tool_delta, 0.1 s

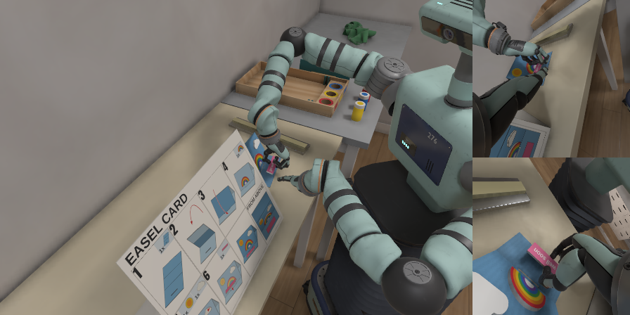R 117 711 786, -29 95 9, 90 31 -30, 10, tips 14 23 91, 15 53 92, 5 38 53. L 174 696 620, 2 100 -4, 44 -5 -90, 25, tips 46 -87 62, 23 -121 81, 4 -129 85. Base. Camera 737, 0 65 76, 100 0 0

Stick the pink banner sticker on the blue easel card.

R500500505500500500490t500506497i501492497m500500500 L500500500500500500499t500500500i500501501m500501501 B500500500
